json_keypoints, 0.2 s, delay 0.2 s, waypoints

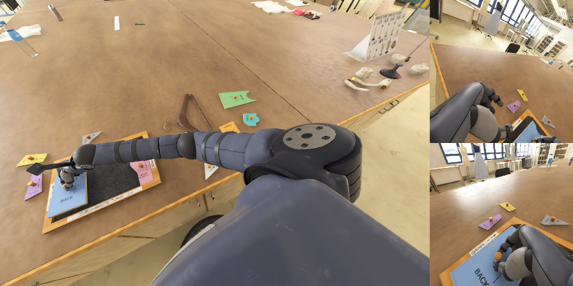R 603 227 73, -10 63 -77, 99 15 0, 2, tips 15 34 124, 16 58 126, 7 45 63, -10 42 56, -22 42 51. L 470 424 246, 63 -62 -47, -66 -75 11, 23, tips 15 -20 124, 15 -73 125, 6 -44 74, -10 -40 66, -22 -39 60. Base. Camera 103 -49 596, 41 -39 -82, -69 -72 0
{"right": {"points": [615.1, 152.0, 166.0, 592.2, 225.8, 73.4, 614.2, 229.2, 73.4], "thumb": [15.2, 34.0, 124.3], "index": [15.9, 57.6, 125.8], "middle": [6.9, 44.9, 62.8], "ring": [-10.4, 42.3, 56.2], "little": [-22.0, 41.9, 51.1]}, "left": {"points": [394.8, 498.8, 302.7, 455.7, 408.0, 248.8, 484.1, 440.2, 243.8], "thumb": [15.0, -20.3, 124.5], "index": [15.3, -73.3, 125.3], "middle": [6.1, -43.7, 74.0], "ring": [-9.9, -40.3, 66.2], "little": [-21.5, -39.2, 59.7]}, "base": [0.0, 0.0, 0.000]}

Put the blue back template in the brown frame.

{"right": {"points": [624.4, 167.7, 156.4, 601.5, 241.8, 64.3, 621.2, 245.2, 64.3], "thumb": [16.8, 45.8, 120.5], "index": [18.0, 45.4, 121.4], "middle": [6.9, 44.9, 62.6], "ring": [-10.6, 42.5, 55.9], "little": [-21.6, 41.9, 51.1]}, "left": {"points": [393.8, 499.0, 303.4, 454.6, 408.0, 249.6, 483.1, 440.2, 244.7], "thumb": [15.3, -20.2, 123.9], "index": [15.0, -73.4, 125.3], "middle": [6.0, -43.8, 73.5], "little": [-21.4, -39.2, 58.8]}, "base": [0.0, 0.0, -0.001]}
